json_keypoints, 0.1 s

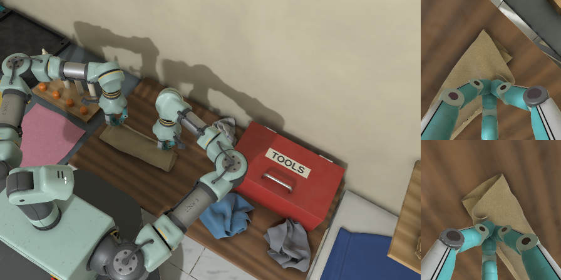R 466 -50 84, -10 0 -99, -56 83 6, 0, tips 0 -3 146, -3 7 146, -13 4 145. L 457 163 81, -10 -1 -99, 35 94 -5, 0, tips 0 7 145, 5 -2 147, -5 -5 146. Base. Camera -85 -412 1232, 49 18 -85, 49 -87 10
{"right": {"points": [478.3, -50.1, 203.2, 471.4, -58.1, 83.3, 460.2, -41.6, 84.5], "thumb": [0.0, -2.8, 146.3], "index": [-2.5, 6.9, 146.2], "middle": [-12.6, 4.5, 144.6]}, "left": {"points": [469.1, 164.5, 200.3, 460.4, 172.1, 80.5, 453.4, 153.4, 81.5], "thumb": [0.0, 6.6, 145.5], "index": [4.8, -2.1, 147.0], "middle": [-4.7, -4.7, 146.5]}, "base": [0.0, 0.0, 0.000]}

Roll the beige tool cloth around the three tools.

{"right": {"points": [486.0, -49.6, 195.4, 487.7, -70.5, 74.5, 459.2, -28.3, 77.6], "thumb": [0.0, 21.3, 129.0], "index": [-27.5, -16.0, 119.0], "middle": [14.8, -8.6, 125.1]}, "left": {"points": [476.9, 164.9, 191.4, 473.8, 187.6, 70.8, 455.6, 138.7, 73.4], "thumb": [0.0, -15.6, 130.8], "index": [-25.9, 14.6, 119.8], "middle": [23.9, 13.8, 120.7]}}
